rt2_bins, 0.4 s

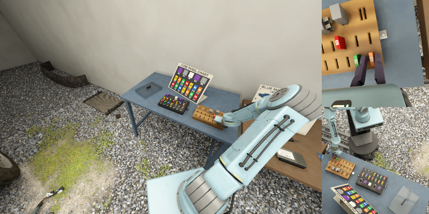R 436 -411 57, 43 -38 -82, -67 -75 0, 19. Base. Head -11 43. Camera 21 168 714, 72 -15 -68, -20 -98 0

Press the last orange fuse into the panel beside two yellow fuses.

0 129 129 126 128 128 128 189 128 128 128 128 128
